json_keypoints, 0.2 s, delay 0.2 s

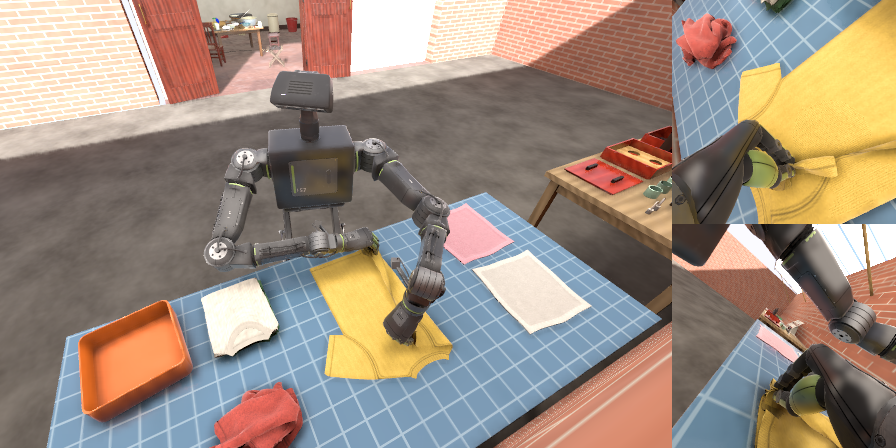R 269 175 813, -11 56 -82, -16 81 57, 0, tips 15 36 125, 20 50 125, 4 51 126, -13 47 121, -28 49 109. L 587 188 812, -14 41 -90, -29 85 43, 0, tips 15 -38 126, 22 -51 126, 5 -52 126, -12 -47 122, -27 -49 109. Base. Camera 984 -68 1607, -73 12 -68, 16 99 0
{"right": {"points": [282.6, 108.7, 911.4, 270.7, 167.4, 806.9, 267.4, 183.5, 818.3], "thumb": [14.5, 36.4, 124.9], "index": [20.1, 50.0, 125.4], "middle": [4.0, 50.6, 126.4], "ring": [-12.6, 47.1, 121.5], "little": [-28.1, 49.3, 109.4]}, "left": {"points": [604.5, 139.1, 920.3, 584.5, 196.8, 816.4, 590.2, 179.7, 807.8], "thumb": [14.7, -37.9, 125.7], "index": [22.1, -51.3, 125.9], "middle": [5.1, -51.6, 126.2], "ring": [-12.5, -46.8, 122.0], "little": [-27.3, -48.9, 109.5]}, "base": [0.0, 0.0, 0.000]}

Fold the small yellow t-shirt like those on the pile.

{"right": {"points": [282.3, 108.7, 913.8, 270.3, 167.5, 809.4, 267.0, 183.6, 820.7], "thumb": [19.1, 70.1, 108.9], "index": [19.6, 32.3, 117.7], "middle": [4.9, 40.1, 120.8], "ring": [-12.5, 47.3, 121.1], "little": [-28.0, 49.3, 109.4]}, "left": {"points": [604.8, 136.0, 921.2, 584.9, 193.7, 817.4, 590.7, 176.7, 808.7], "thumb": [18.7, -74.9, 107.7], "index": [19.3, -31.6, 117.0], "middle": [5.0, -41.2, 121.1], "ring": [-12.5, -46.7, 122.0], "little": [-27.2, -48.9, 109.5]}}
